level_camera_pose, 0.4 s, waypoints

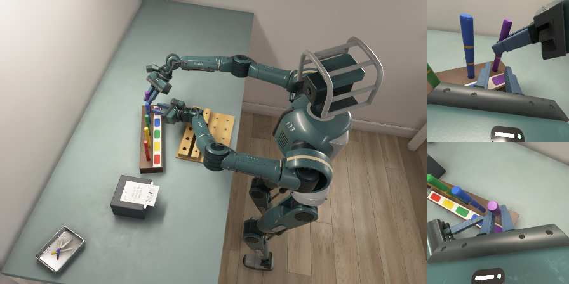R -217 1100 1054, -53 71 -47, -67 0 74, 15. L -173 1128 1034, -85 29 45, 47 0 88, 30. Base. Camera 1219, 6 80 60, 100 -7 0
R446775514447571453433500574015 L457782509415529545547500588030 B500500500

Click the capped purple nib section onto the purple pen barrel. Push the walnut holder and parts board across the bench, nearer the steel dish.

R446775514447571453433500574030 L459782507
